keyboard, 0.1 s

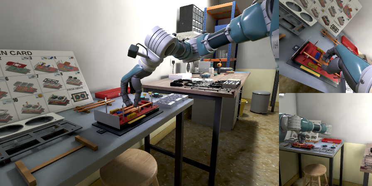R -30 148 512, 0 100 0, -78 0 62, 12, tips 15 33 125, 24 60 125, 7 60 125, -10 41 61, -22 39 57. Base. Camera 213, -1 22 98, 100 3 0

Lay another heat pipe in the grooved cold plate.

> a12 r6 w9 ring 0 0 1 little 0 0 1
